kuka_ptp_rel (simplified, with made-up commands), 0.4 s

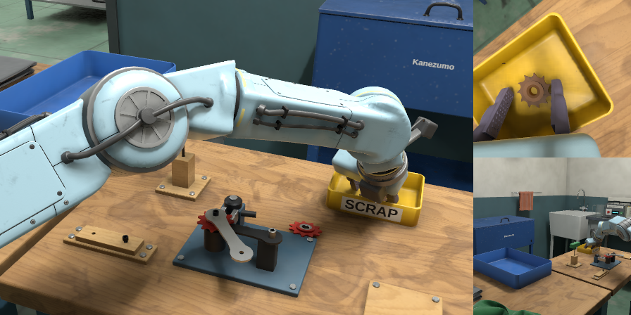R joints 25 71 -33 41 38 52 131, 739 -447 820, 51 -20 -84, -37 -93 0, 55. Torso joints 424. Camera -14 -439 1272, 83 27 -48, 33 -94 4

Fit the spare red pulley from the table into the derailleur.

PTP_REL {A1 -2.30, A2 -9.22, A3 1.00, A4 12.69, A5 -2.10, A6 1.68, A7 -6.89}
